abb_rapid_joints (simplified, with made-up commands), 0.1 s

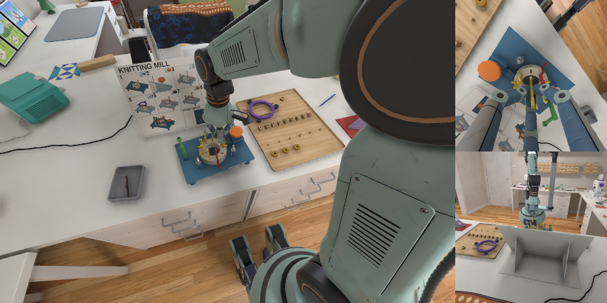R joints -14 7 106 -3 57 -90, 409 103 182, -1 0 -100, -27 96 0, 1, tips 0 -8 146, 8 5 147, -6 4 146. Torso joints 154. Camera 50 189 642, 53 -16 -83, -30 -96 0
MoveAbsJ [-14.3,7.0,105.9,-3.2,56.6,-89.8], v10, fine, tool0;
g_MoveTo 0.8;
Set_thumb [0.0,-8.0,146.5];
Set_index [8.4,5.1,146.8];
Set_middle [-6.5,3.5,146.1];
Set_torso [153.9];

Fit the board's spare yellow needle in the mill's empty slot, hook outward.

MoveAbsJ [-14.1,7.9,106.9,-2.9,54.5,-90.0], v100, fine, tool0;
g_MoveTo 0.0;
Set_thumb [0.0,-3.0,144.5];
Set_index [2.9,-1.0,143.3];
Set_middle [-4.9,2.0,145.1];
